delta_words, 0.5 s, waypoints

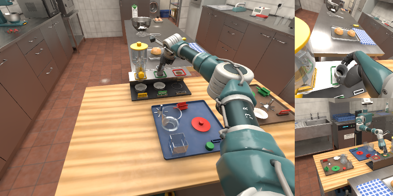R 82 406 753, -29 95 11, 35 0 93, 41, tips 16 16 125, 24 73 125, 6 72 125, -10 43 56, -22 42 51. Base. Head -30 41. Camera 582, 0 66 75, 100 0 0

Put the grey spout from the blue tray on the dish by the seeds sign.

R down 10 away 1 tipright 1 close 15t503530493i499486497m500486496r500500500l500500500
